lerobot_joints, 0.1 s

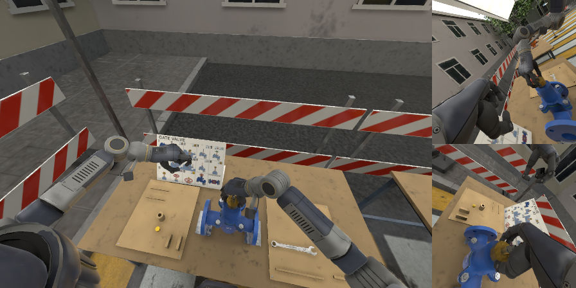R joints 38 37 -81 96 50 -65 -22, 427 0 1015, 0 0 -100, 38 93 0, 41, tips 15 18 124, 24 73 125, 6 75 125, -10 41 58, -21 41 53. L joints 75 60 -88 87 120 -60 -74, 479 202 1122, 17 -42 -89, -33 83 -45, 13, tips 18 -27 107, 17 -67 107, 6 -43 74, -10 -40 66, -22 -39 59. Torso joints 775. Base. Camera 114 15 1639, 70 12 -70, 17 -99 0
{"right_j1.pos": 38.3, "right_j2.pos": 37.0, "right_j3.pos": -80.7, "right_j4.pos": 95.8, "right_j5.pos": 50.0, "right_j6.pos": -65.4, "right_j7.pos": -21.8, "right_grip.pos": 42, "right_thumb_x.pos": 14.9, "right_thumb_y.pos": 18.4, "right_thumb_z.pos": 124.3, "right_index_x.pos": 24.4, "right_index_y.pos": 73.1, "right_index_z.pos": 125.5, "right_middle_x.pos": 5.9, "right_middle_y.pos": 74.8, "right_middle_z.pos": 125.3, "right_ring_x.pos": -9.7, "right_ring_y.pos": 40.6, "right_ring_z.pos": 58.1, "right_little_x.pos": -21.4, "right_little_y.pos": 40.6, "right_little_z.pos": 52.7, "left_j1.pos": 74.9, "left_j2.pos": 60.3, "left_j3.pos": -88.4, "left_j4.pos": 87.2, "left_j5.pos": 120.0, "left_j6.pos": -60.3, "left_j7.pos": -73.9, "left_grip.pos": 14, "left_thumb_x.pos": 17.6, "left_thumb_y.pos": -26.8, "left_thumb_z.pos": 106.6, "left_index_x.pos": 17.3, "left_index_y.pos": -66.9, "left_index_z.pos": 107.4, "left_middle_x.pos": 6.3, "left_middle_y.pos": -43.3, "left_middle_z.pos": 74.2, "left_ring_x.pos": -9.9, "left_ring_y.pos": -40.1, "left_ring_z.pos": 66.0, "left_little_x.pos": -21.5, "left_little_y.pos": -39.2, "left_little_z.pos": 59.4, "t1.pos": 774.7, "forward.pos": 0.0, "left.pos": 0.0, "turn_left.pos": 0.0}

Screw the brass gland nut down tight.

{"right_j1.pos": 39.2, "right_j2.pos": 33.7, "right_j3.pos": -81.1, "right_j4.pos": 98.4, "right_j5.pos": 41.5, "right_j6.pos": -65.7, "right_j7.pos": -12.5, "right_grip.pos": 27, "right_thumb_x.pos": 18.4, "right_thumb_y.pos": 54.2, "right_thumb_z.pos": 113.2, "right_index_x.pos": 22.2, "right_index_y.pos": 54.9, "right_index_z.pos": 121.4, "right_middle_x.pos": 6.1, "right_middle_y.pos": 56.5, "right_middle_z.pos": 119.2, "right_ring_x.pos": -9.8, "right_ring_y.pos": 41.0, "right_ring_z.pos": 57.1, "right_little_x.pos": -21.3, "right_little_y.pos": 41.3, "right_little_z.pos": 51.8, "left_j1.pos": 74.9, "left_j2.pos": 60.3, "left_j3.pos": -88.4, "left_j4.pos": 87.2, "left_j5.pos": 120.0, "left_j6.pos": -60.3, "left_j7.pos": -73.9, "left_grip.pos": 14, "left_thumb_x.pos": 17.6, "left_thumb_y.pos": -26.6, "left_thumb_z.pos": 106.7, "left_index_x.pos": 17.1, "left_index_y.pos": -66.7, "left_index_z.pos": 107.3, "left_middle_x.pos": 6.2, "left_middle_y.pos": -43.3, "left_middle_z.pos": 74.3, "left_ring_x.pos": -9.9, "left_ring_y.pos": -40.2, "left_ring_z.pos": 65.5, "left_little_x.pos": -21.5, "left_little_y.pos": -38.7, "left_little_z.pos": 59.0, "t1.pos": 774.8, "forward.pos": 0.2, "left.pos": 0.1, "turn_left.pos": 0.0}
